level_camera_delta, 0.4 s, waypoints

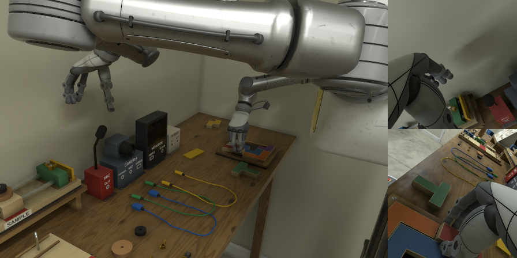R 220 578 1173, 7 99 -9, -51 -4 -86, 26, tips 14 26 134, 26 67 136, 7 68 136, -11 47 60. L -249 292 823, 0 100 0, 91 0 -42, 104, tips 9 10 133, 25 -112 135, 6 -113 135, -11 -113 131. Base. Camera 621, 2 40 92, 100 -6 0

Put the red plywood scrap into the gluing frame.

R500499500500500500504t499497499i500503500m500503500r500500500 L500500500500500500500 B500500500
